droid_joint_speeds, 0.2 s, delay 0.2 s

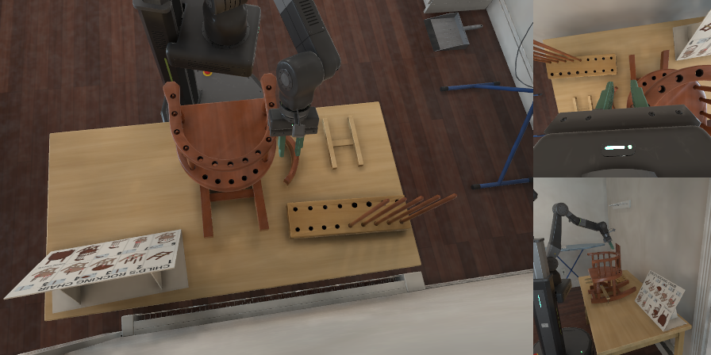R joints 54 28 81 -12 51 29, 308 -519 420, 8 -38 -92, -98 -22 1, 30. Torso joints 452. Base. Camera 231 -891 1303, 3 32 -95, 99 12 7

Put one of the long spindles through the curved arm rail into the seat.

[-0.32, 0.36, -0.01, -0.65, -0.39, 0.90, 0.73, 0.000, 0.000, 0.000, 0.00]
